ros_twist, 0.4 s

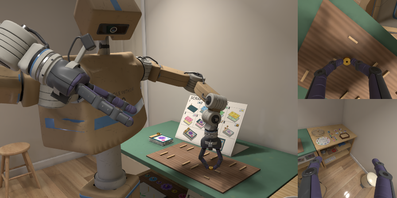R 319 -413 481, 80 28 -53, 40 -91 13, 126, tips 0 -74 146, 0 74 147. L 345 316 43, 0 0 -100, -98 -18 0, 17, tips 0 16 145, 0 -18 146. Base. Camera 531 -808 597, -39 90 -20, 92 39 -3

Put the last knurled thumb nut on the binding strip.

right_twist: {linear: {x: 0.000, y: 0.002, z: 0.001}, angular: {x: 0.00, y: 0.00, z: 0.00}}
right_gripper: {position: 0.126}
right_thumb: {thumb_x: 0.000, thumb_y: 0.000, thumb_z: 0.000}
right_index: {index_x: 0.000, index_y: 0.000, index_z: 0.000}
left_twist: {linear: {x: -0.164, y: 0.126, z: 0.003}, angular: {x: 0.00, y: -0.01, z: 0.51}}
left_gripper: {position: 0.002}
left_thumb: {thumb_x: 0.000, thumb_y: 0.000, thumb_z: 0.000}
left_index: {index_x: 0.000, index_y: 0.000, index_z: 0.000}
cmd_vel: {linear: {x: 0.000, y: 0.000}, angular: {z: 0.000}}
